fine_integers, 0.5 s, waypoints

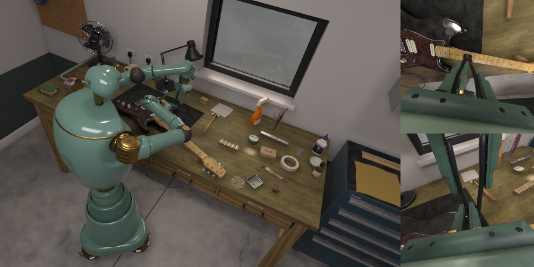R 528 28 207, 88 -2 -48, 2 -100 8, 9. L 547 15 260, -21 0 -98, -1 -100 0, 45. Base. Camera -293 -960 1225, 54 48 -69, 74 -66 12
52816,2772,20658,26531,901,15677,911,54705,1489,25983,-31201,79,3340,4451,0,0,0

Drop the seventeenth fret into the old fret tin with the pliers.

52724,2662,20412,26567,950,15576,36,54824,1475,26145,-31117,72,3239,3260,4223,-9170,-575
